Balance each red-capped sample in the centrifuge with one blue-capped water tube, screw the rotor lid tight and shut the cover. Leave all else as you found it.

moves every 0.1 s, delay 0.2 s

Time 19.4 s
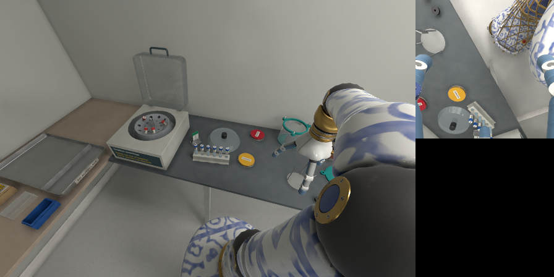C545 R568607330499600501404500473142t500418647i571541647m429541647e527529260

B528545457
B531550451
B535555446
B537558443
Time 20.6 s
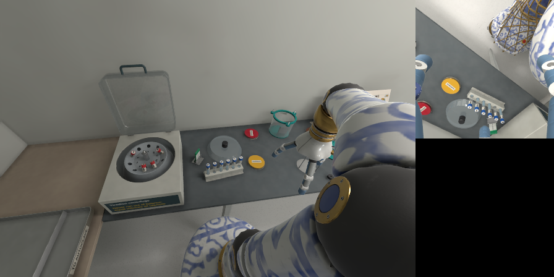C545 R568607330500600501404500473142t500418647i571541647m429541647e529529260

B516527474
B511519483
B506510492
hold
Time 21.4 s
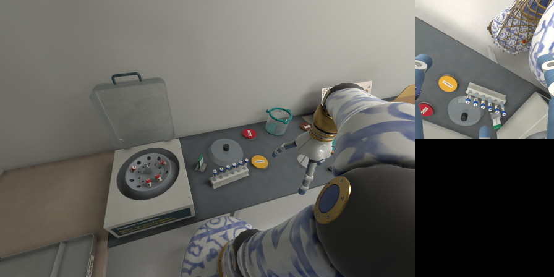C545 R568607330500600501404500473142t500418647i571541647m429541647e528529260

hold
R490501501t500504500i497498500m503498500
R478502503500501500500t500509500i492495500m508495500
R464503504t500512500i490494500m510494500
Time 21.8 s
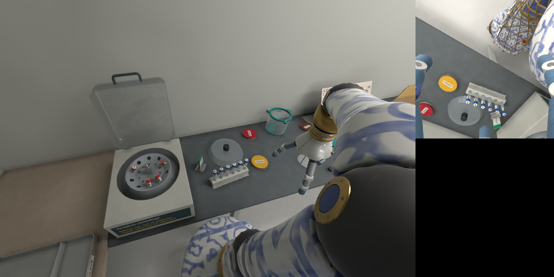C545 R568607330500600501404500473142t500418647i571541647m429541647e528529260

R455504506500502500500t500510500i491495500m509495500
R449504506500502500500t500502501i496498501m504498501
R447504506500502501500t500513502i481489502m519489502
R447504507500502501500t500498499i499499499m501499499
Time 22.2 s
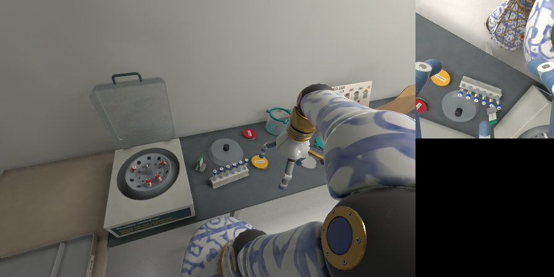C545 R552609332500600501403501475122t500431647i560534647m440534647e528529256

R447505507500502501500t500500498
R447505507500502501500t500502499i498499499m502499499
R446505507500502501500t500500499i504503499m496503499
R446505507500502501500t500499500
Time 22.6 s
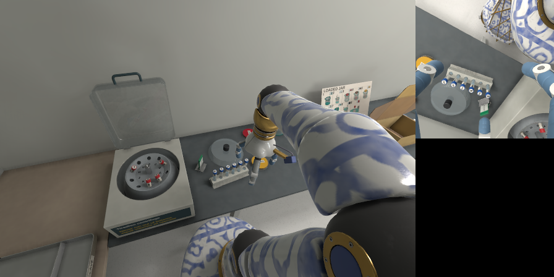C545 R530611334501600501402501478114t500432647i556532647m444532647e528529254

R446505507500502501500
R446505507500502501500t500499500
R446504507500502501500
R446504508500502501500
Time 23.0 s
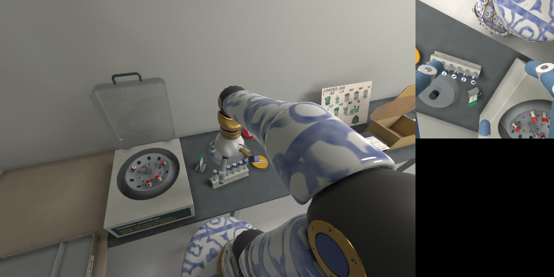C545 R508613336501600500402501481118t500433647i558533647m442533647e526529259

R446505508500502501500
R446505507500502501500
R445505507501502501500
R446505507501502501500
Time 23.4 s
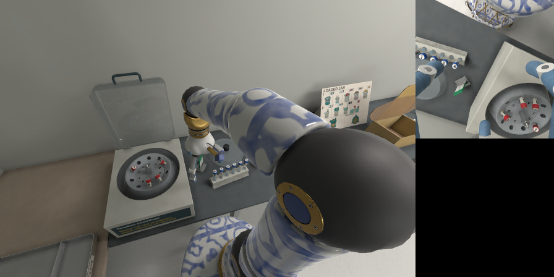C545 R486615339501600500401501484118t500433647i558534647m442534647e522528270

R446505507500502501500
R446505507500502501500
R447506507500502501500
R448505507501502501500
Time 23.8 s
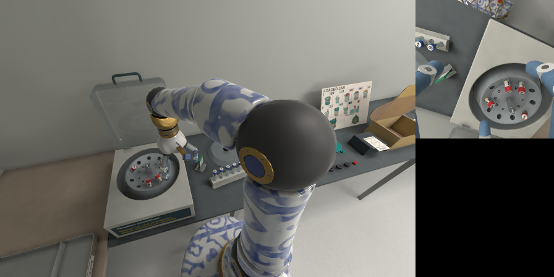C545 R464617342501600500401501487118t500433647i558534647m442534647e515529282

R451505507
R462504506500501501500
R474503504500501501500
R487501502
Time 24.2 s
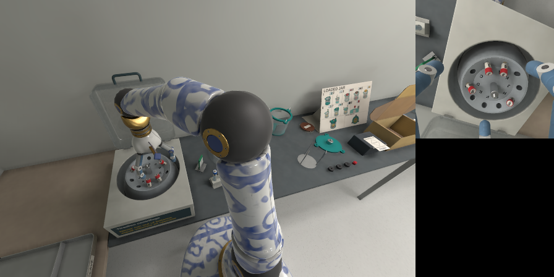C545 R443619344501600500401501489118t500433647i558534647m442534647e504533294

hold
hold
R500500500
R501500501t500504500i498498500m502498500
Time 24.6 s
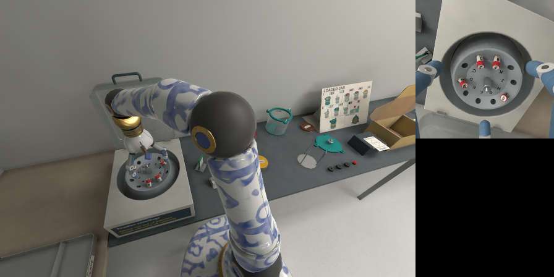C545 R438619345501600500400501490118t500433647i558534647m442534647e500536298

R510501503500501501500t500510500i493496500m507496500
R522503507500502501500t500513500i490494500m511494500
R536505511500503500500t500509500i489494500m511494500
R545507514500504500500t500505500i489494500m511494500
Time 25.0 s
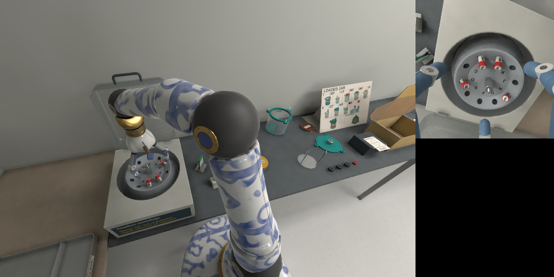C545 R441620346500600500400500491108t500439647i554531647m446531647e501535298

R551508515500504500500t500503500i489494500m510494500
R553509515500504500500t500504500i490494500m510494500
R553509516500504499500t500506500i490494500m510494500
R552509516499504499500t500508500i490494500m510494500
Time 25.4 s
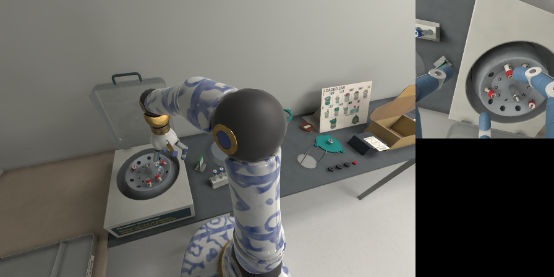C545 R459623352499600500400499496083t500447647i541524647m459524647e508532294

R553508516500504499500t500511500i490494500m510494500
R553508516500504499500t500512500i490494500m510494500
R552509515500504500500t500512500i490494500m510494500
R552509516500505500500t500512500i491495500m509495500
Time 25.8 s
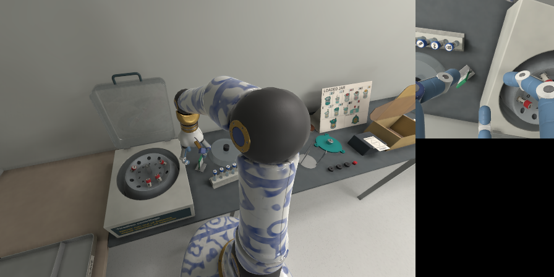C545 R481627358500600500400500502058t500457647i530517647m470517647e514531292

R553509516500505499500t500512500i496497500m504497500
R552509516500504499500t500506500i499499500m501499500
R550509515500503499500t500508497i488493495m512493495
R547507514500504499500t500502500i498499500m502499500
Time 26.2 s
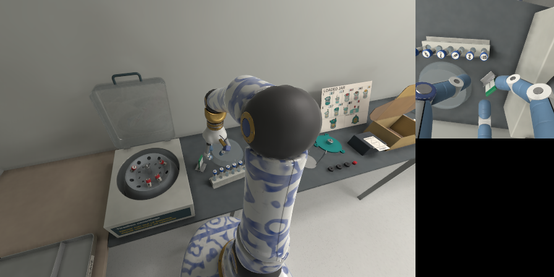C545 R503631365499600500400499509035t500472647i521512647m479512647e518531294

R537506511t500503499i496498499m504498499
R525504508501502500500t500511496i489494494m511494494
R513502504t500502501i503502501m497502501
Rt500504499i495497498m505497498
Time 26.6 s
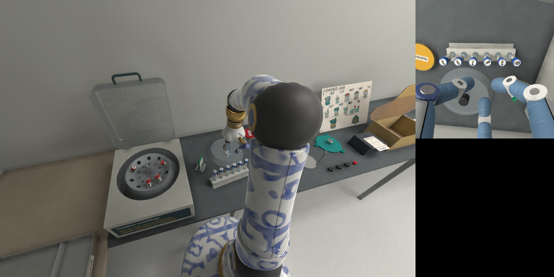C545 R521634371500600499401500513024t500476646i516509645m484509645e522533299

R500500500500500499500t500495503i508505504m492505504
R500500500
hold
R501501500
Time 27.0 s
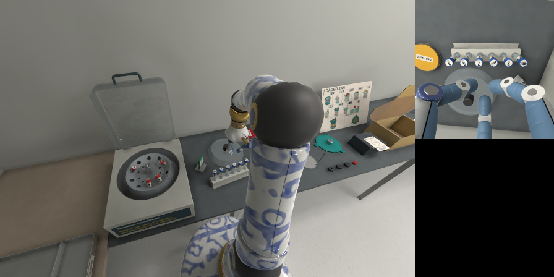C545 R523634371500600500401500513020t500480646i515508645m485508645e523533300

R506505502500498500500
R514511505500496500500
R523518508500493500500
R529524510500491500500
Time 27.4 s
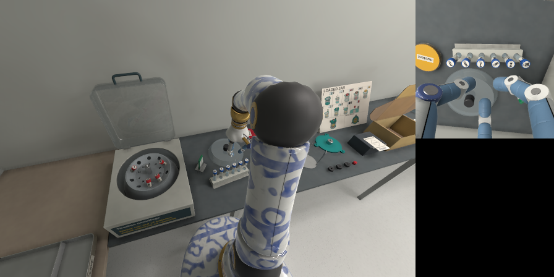C545 R525635372500600500401500512027t500478647i518511646m482511646e523533301

R531527511500490500500
R530526511500490500500
R524520509500492500500
R517513505500495500500
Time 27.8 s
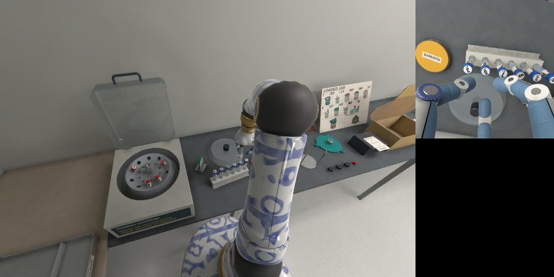C545 R536646376500600500400500499027t500478647i519511646m481511646e527537308

R508506502
hold
hold
R500499500
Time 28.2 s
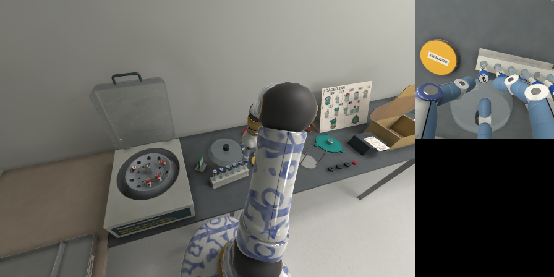C545 R542650378499600499400499493027t500478647i519511646m481511646e530540314

hold
hold
R500508500
R500517501
R501520501
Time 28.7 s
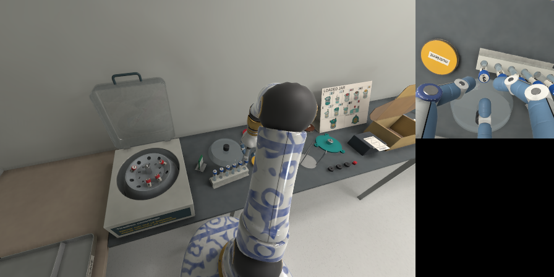C545 R542650378500600500400500493027t500478647i519511646m481511646e530540314

R500518500
R500516500
R500514500
R500508500
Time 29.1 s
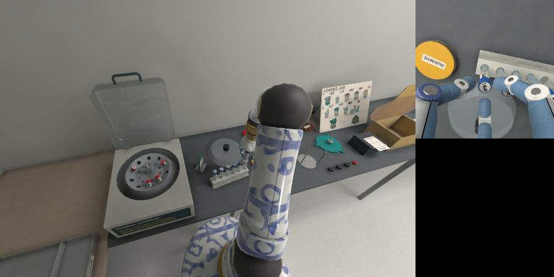C545 R543658379500600499400499493027t500478647i519511646m481511646e531543318

hold
hold
Rt500503500i498499500m502499500
Rt500505500i496498500m504498500
Rt500505500
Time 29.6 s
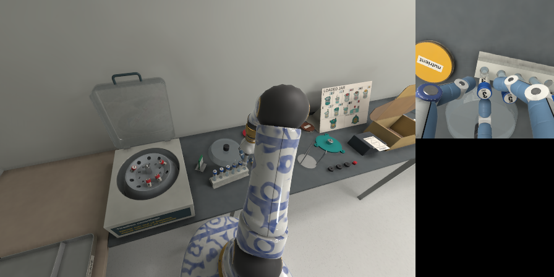C545 R543661379500600500400500493027t500478647i519511646m481511646e532544320

Rt500505500i496498500m504498500
Rt500505500i496497500m504497500
Rt500505500i496497500m504497500
Rt500503498i497498498m503498498
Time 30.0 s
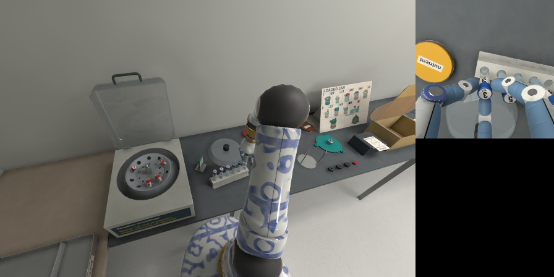C545 R543661379500600500400500493019t500483647i515509646m485509646e532544320

Rt500509495i489493494m510494494
Rt500514492i482489489m517490489
Rt500516491i480488487m519489487
R500498500m519489488
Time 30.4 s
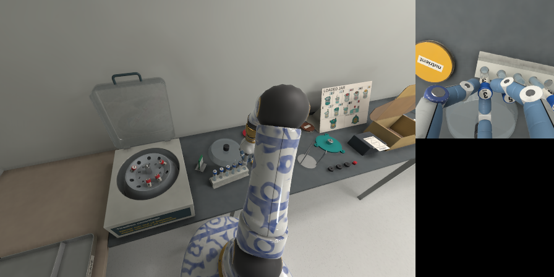C545 R543661379500600500400500493015t500485647i514509647m487508646e532544320

R500489500t500515492
R500479500m518490489
R500469500
R500462500
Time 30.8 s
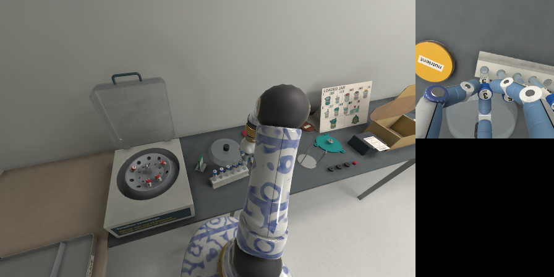C545 R543660379500600500400500493013t500486646i513508646m487508646e531543319

R500455500
R500453500
R501461500500500500500
R501472500
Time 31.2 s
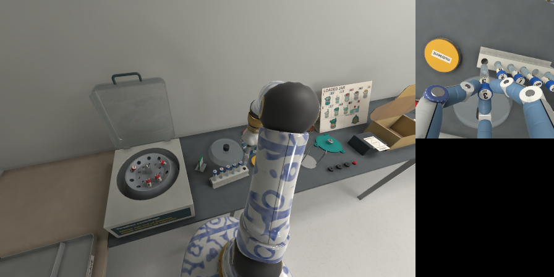C545 R542644379500600500400500493014t500486646i513508646m487508646e530538311

R500486501
hold
R500500500
hold
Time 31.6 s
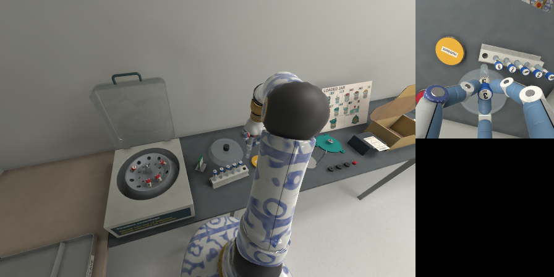C545 R543632379500600500400500493014t500486646i513508646m487508646e529536306

R499498500
R493491499501503501500
R485482498502507502500
R473473495502512504500
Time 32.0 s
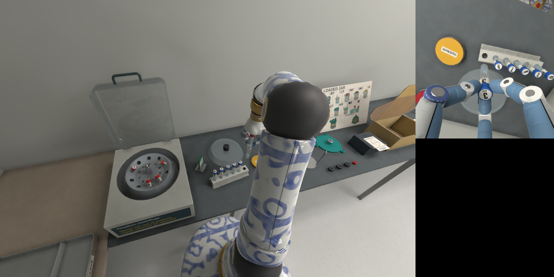C545 R542632379500600500400500493014t500486646i513508646m487508646e529536306

R463468494502515505500
R456469494502517507500
R452474493502518507500
R448482492501518508500
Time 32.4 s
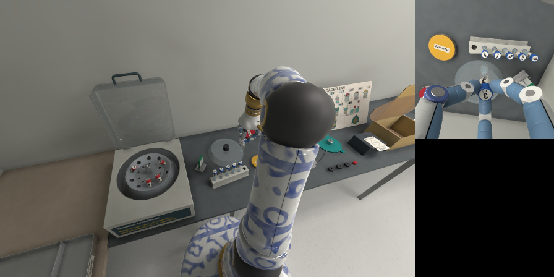C545 R532622377495600503400495508014t500486646i513508646m487508646e526533299

R445489491501517508500
R444495492500517509500
R444499492500516509500i481487487
R445501492500516508500
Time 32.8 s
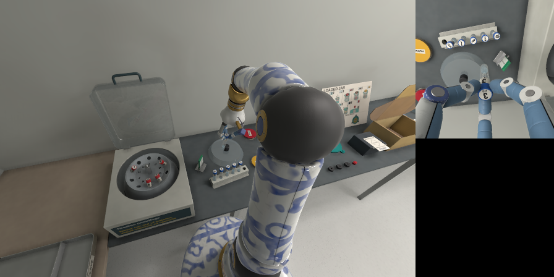C545 R511613374486599508407485532014t500486646i513508646m487508646e523530291

R444502491500516508500
R444502491500516509500
R444501492500516509500
R444501492500515509500
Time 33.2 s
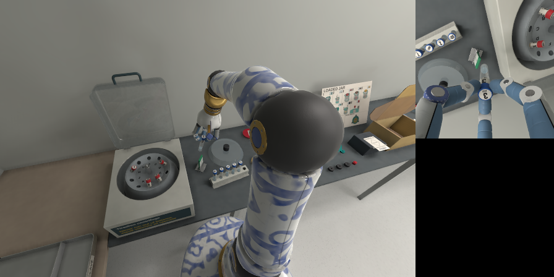C545 R487613370478597512419475553013t500486646i513508646m487508646e520530287

R444501491500516508500
R444502491500516508500
R444502492501516509500
R443502492501516509500
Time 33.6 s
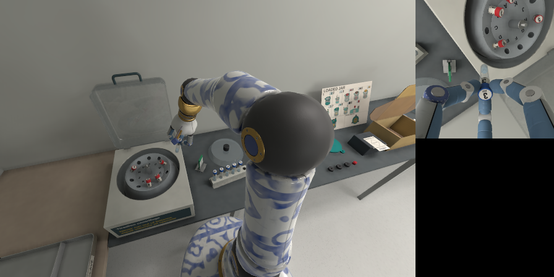C545 R463614367470594517437467570013t500486646i513508646m487508646e517530287

R444502492501515509500
R446507492501515508500
R451514493500514507500
R463526495500510506500
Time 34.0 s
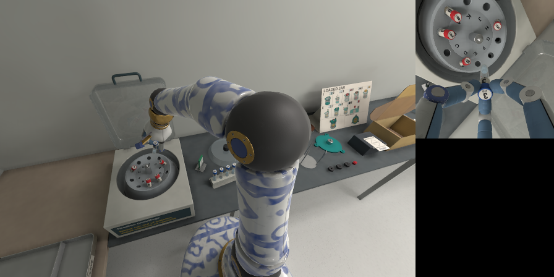C545 R440615363464590525459460582013t500486646i513508646m487508646e512531289

R477535498501506504500
R490534500
R497527501
R500515501
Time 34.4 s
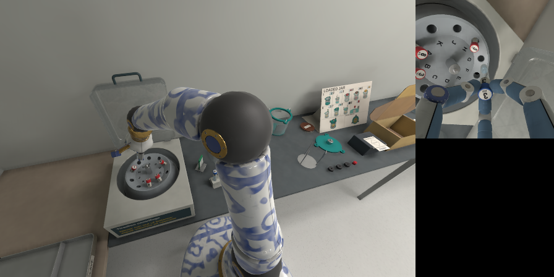C545 R424624361461587531475458587013t500486646i513508646m487508646e503534294

hold
hold
hold
R499504503500500501500
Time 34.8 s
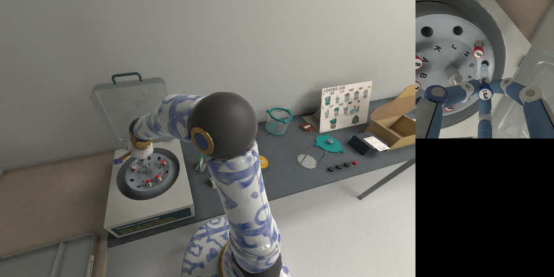C545 R423632361461587531475458587013t500486646i513508646m487508646e500535297

R497509505500500502500
R495511505500500502500
R495510504
R495510504
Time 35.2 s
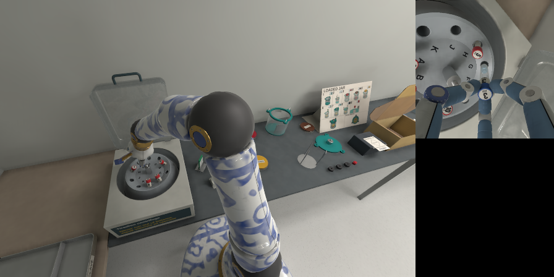C545 R422634362460586531476457587013t500486646i513508646m487508646e500536299

R495513504
R493516506
R491519507
R491520507501499500500
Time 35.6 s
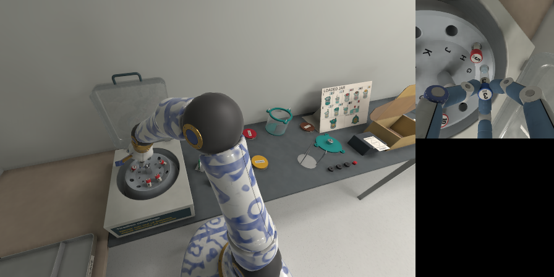C545 R419639364459586531476457587013t500486646i513508646m487508646e497538302

R492519507
R494515505
R495510504t500511495i485489491m514493493
R498505502t500504498i495496497m505497498
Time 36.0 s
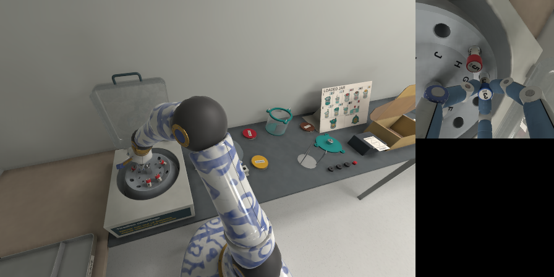C545 R416647367459586531476457587013t500486646i513508646m487508646e492543307

Rt500499500i501500500m499500500
Rt500499500i501501500m499501500
Rt500499500i501501500m498501500
Rt500498500i501501500
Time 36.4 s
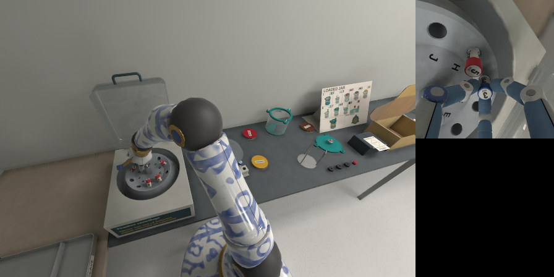C545 R415649368459586532476456587017t500484646i515509647m486508646e490544308

R500500500t500497500i502501500m498501500
hold
Ri502501500m498501500
Rt500499500m498501500
Rt500499500
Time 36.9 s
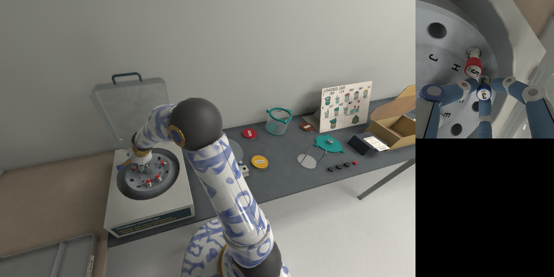C545 R415649368459586532476456587022t500481646i516510647m484509646e490544308

Rt500499500i501500500
Rt500499500
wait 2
R504491497
R508480493
R511470491499501499500
R511463492497501497500t500499500i501500500m498501500
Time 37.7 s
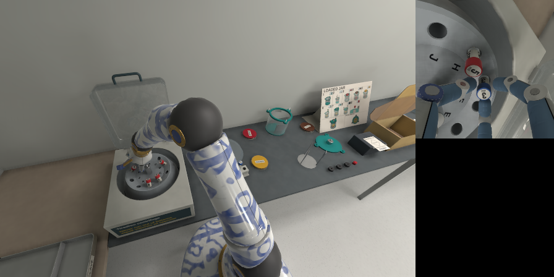C545 R416648367459586532476456587025t500479647i518511647m482510646e491543308

R514458496494501493500
R520458500492501490500
R533474503492502491500
R545492505494503493500
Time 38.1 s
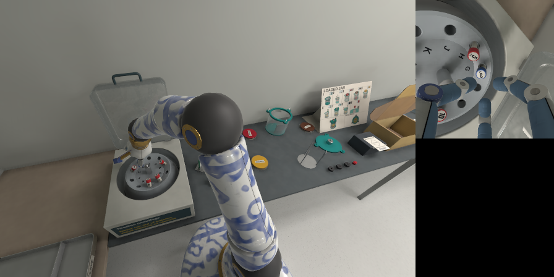C545 R421633364463588529475461588027t500478647i519511647m481511646e498538301

R553503506495503495500
R554505505495503496500
R554506505495503496500
R554505505496503496500
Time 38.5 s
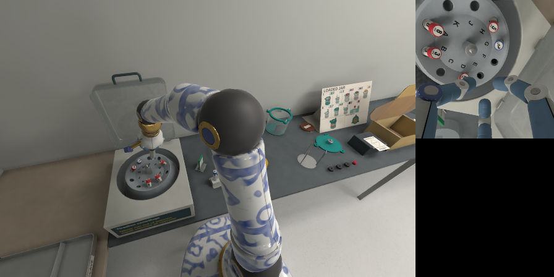C545 R438628366473594522474471592028t500478647i519511647m481511646e504534298

R554506506496504496500
R554505506496504496500
R554505506496504495500
R554505505496503495500
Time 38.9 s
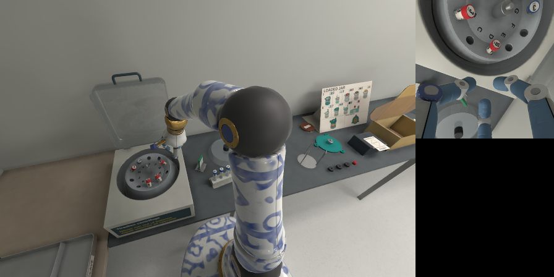C545 R460630368478596517477478595028t500478647i519511647m481511646e511532296

R553506505496503495500
R553506505496503496500
R553506505496504496500
R554505505496504496500
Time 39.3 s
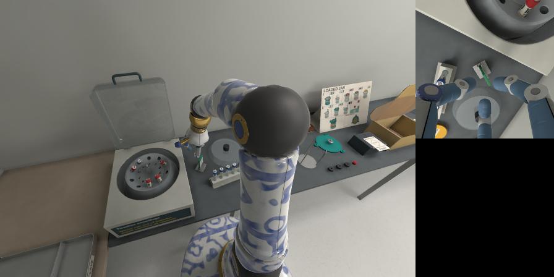C545 R483632370485598513481484597028t500478647i519511647m481511646e516532295

R553506506496503495500
R553507506496503495500
R551512505496504496500
R549517505496504496500
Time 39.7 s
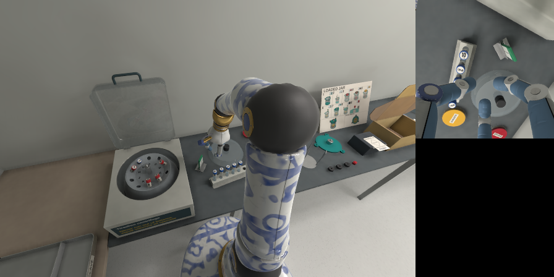C545 R505635372490599508485491598028t500478647i519511647m481511646e520532298

R544524505496503495500
R538527504497503495500
R528525502498503496500
R518518501
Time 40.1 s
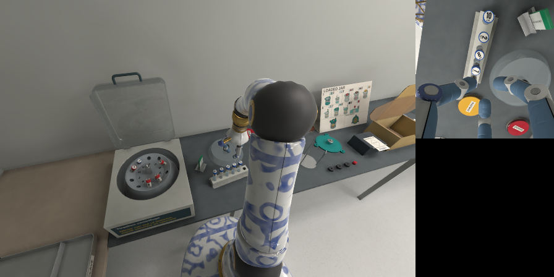C545 R526642374496600502489497599028t500478647i519511647m481511646e523535305

R509510501
R502503500500500499500
hold
hold
